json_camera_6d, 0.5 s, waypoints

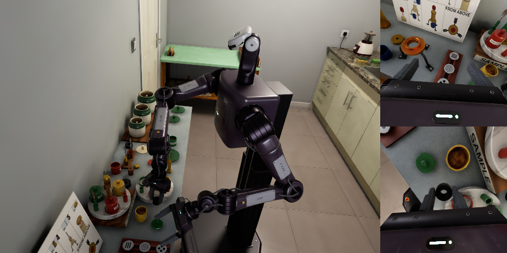R -158 338 1270, -13 89 44, -89 -30 35, 37. L -112 396 1048, -83 55 11, -26 -55 80, 110. Base. Camera 1832, 7 -83 -55
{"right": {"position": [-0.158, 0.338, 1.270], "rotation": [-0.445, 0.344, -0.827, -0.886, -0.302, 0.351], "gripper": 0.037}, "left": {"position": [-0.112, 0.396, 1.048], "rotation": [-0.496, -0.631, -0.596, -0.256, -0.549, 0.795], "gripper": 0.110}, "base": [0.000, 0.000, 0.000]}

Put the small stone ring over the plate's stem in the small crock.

{"right": {"position": [-0.193, 0.184, 1.331], "rotation": [-0.669, 0.246, -0.702, -0.726, -0.420, 0.544], "gripper": 0.029}, "left": {"position": [-0.112, 0.396, 1.048], "rotation": [-0.497, -0.631, -0.595, -0.256, -0.549, 0.796], "gripper": 0.110}, "base": [0.000, 0.000, 0.000]}
